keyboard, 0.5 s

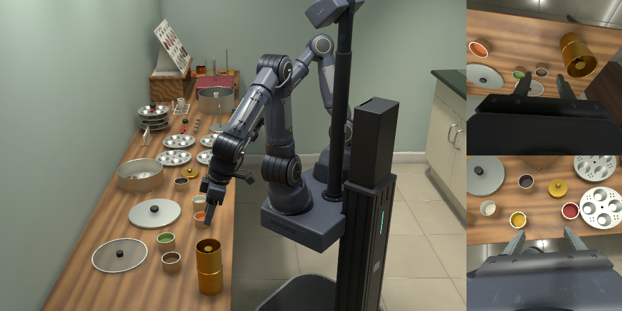R -24 803 1722, -57 82 2, 3 0 100, 80. L -97 755 1173, -29 96 -1, 0 -1 -100, 52. Base. Camera 949, -1 43 90, 100 3 0

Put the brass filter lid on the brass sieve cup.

L> a29 f7 w135 e26 x7
